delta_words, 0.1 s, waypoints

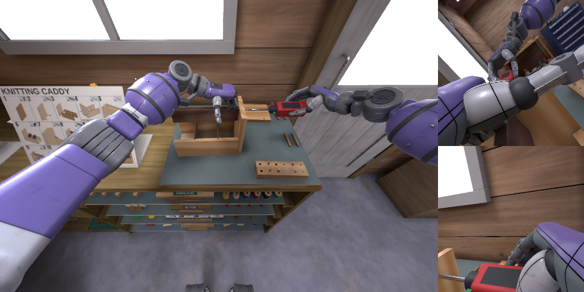R 257 305 451, -73 66 15, -3 -26 97, 36, tips 14 20 124, 21 71 125, 4 71 125, -12 72 122. L 55 332 454, 42 90 8, -91 42 -1, 11, tips 123 -19 42, 23 -47 60, 7 -43 62, -10 -38 59. Base. Head 0 49. Camera 500, 0 75 66, 100 0 0

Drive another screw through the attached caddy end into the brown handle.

R left 6 down 1 ccw 1 close 14t508539485i499479494m501489497r500495499 L right 2 down 13 near 2 tipleft 1 close 1t500501501i500501501m496503506r500501500 B500500500 E499499
